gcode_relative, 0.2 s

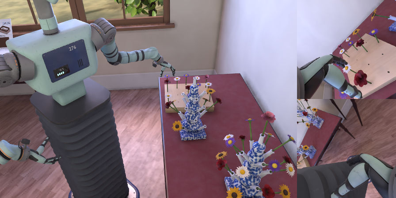R 121 -202 1001, -33 92 -22, 54 -1 -84, 81, tips 13 -10 103, 18 89 104, 3 90 105. L -14 716 891, 0 0 -100, -61 -79 0, 77, tips 13 5 105, 20 -84 105, 5 -84 105. Base. Camera 951 -374 1781, -59 54 -60, 71 70 -6

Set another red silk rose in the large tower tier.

T2 G91 G1 X0.6 Y0.5 Z-25.0 A0.0 B0.0 C0.0 S65.6
T2 M100 (thumb) 0.0 -8.0 0.0
T2 M100 (index) 0.4 9.4 0.1
T2 M100 (middle) 0.0 8.6 0.0
